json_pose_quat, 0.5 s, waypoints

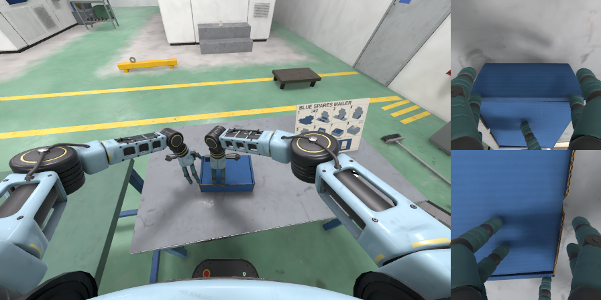R 494 31 100, -5 0 -100, -100 -2 5, 81, tips 19 -35 133, 19 62 133, -19 62 132, -19 -30 131. L 524 144 89, 1 -27 -96, 100 1 0, 112, tips 19 66 131, 19 -66 131, -19 -66 131, -19 65 131. Base. Head 0 50. Camera 129 2 702, 64 0 -77, 0 -100 0
{"right": {"position": [0.494, 0.031, 0.100], "rotation": [0.021, 0.713, -0.700, -0.018], "gripper": 0.081, "thumb": [0.019, -0.035, 0.133], "index": [0.019, 0.062, 0.133], "middle": [-0.019, 0.062, 0.132], "ring": [-0.019, -0.030, 0.131]}, "left": {"position": [0.524, 0.144, 0.089], "rotation": [0.097, 0.696, 0.706, -0.093], "gripper": 0.112, "thumb": [0.019, 0.066, 0.131], "index": [0.019, -0.066, 0.131], "middle": [-0.019, -0.066, 0.131], "ring": [-0.019, 0.065, 0.131]}, "base": [0.000, 0.000, 0.000], "head": [0.001, 0.872]}

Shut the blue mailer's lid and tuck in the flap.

{"right": {"position": [0.492, 0.002, 0.139], "rotation": [-0.006, 0.716, -0.698, 0.003], "gripper": 0.054, "thumb": [0.019, -0.023, 0.131], "index": [0.019, 0.045, 0.132], "middle": [-0.019, 0.043, 0.132], "ring": [-0.019, -0.023, 0.131]}, "left": {"position": [0.522, 0.145, 0.130], "rotation": [0.091, 0.697, 0.705, -0.092], "middle": [-0.019, -0.065, 0.131], "ring": [-0.019, 0.061, 0.133]}}
